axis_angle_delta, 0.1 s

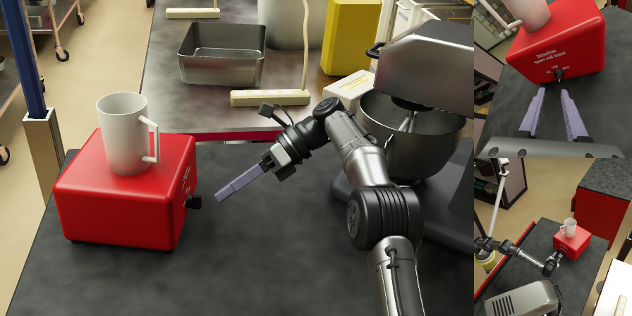R 588 96 74, -6 83 -56, 82 -28 -50, 30. Camera -64 215 604, 81 -18 -56, -20 -98 2

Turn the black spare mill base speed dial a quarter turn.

position: -1.8 -2.2 1.3; rotation: -0.20 0.63 0.75 0.1
